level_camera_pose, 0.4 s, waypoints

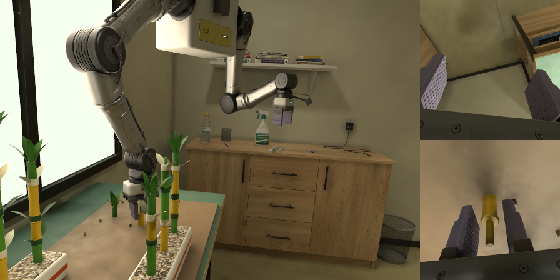R -196 390 832, 0 100 0, -80 0 -59, 31. L 322 132 1241, 0 100 0, -60 0 -80, 94. Base. Camera 441, 1 18 98, 100 -4 0
R451597458500600500420500441031 L581533560500600500440500420094 B500500500

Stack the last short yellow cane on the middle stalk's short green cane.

R451601458500600500420500441000
